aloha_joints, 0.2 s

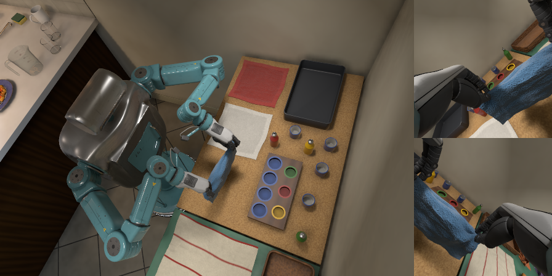R joints 100 31 -70 120 50 -102 78, 533 -94 1026, 17 1 -98, 98 -2 17, 0, tips 15 36 124, 22 51 126, 3 51 124. L joints 99 31 -68 118 49 -101 73, 543 97 1026, 18 1 -98, -98 2 -18, 0, tips 18 -43 123, 22 -59 126, 4 -56 124. Torso joints 214. Base. Camera 823 -253 1984, -35 33 -88, 89 40 -21
[1.727, 0.543, -1.193, 2.065, 0.853, -1.761, 1.283, 0.00, 0.018, -0.043, 0.123, 0.022, -0.059, 0.126, 0.004, -0.056, 0.124, 1.753, 0.542, -1.217, 2.094, 0.877, -1.780, 1.364, 0.00, 0.015, 0.036, 0.124, 0.022, 0.051, 0.126, 0.003, 0.051, 0.124, 0.214, 0.000, 0.000, 0.000]

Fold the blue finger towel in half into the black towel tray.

[1.762, 0.568, -1.166, 1.986, 0.861, -1.705, 1.171, 0.00, 0.020, -0.074, 0.106, 0.019, -0.032, 0.113, 0.004, -0.047, 0.120, 1.796, 0.478, -1.204, 2.001, 0.862, -1.781, 1.345, 0.00, 0.020, 0.074, 0.105, 0.018, 0.023, 0.111, 0.004, 0.043, 0.119, 0.214, 0.000, 0.000, 0.000]
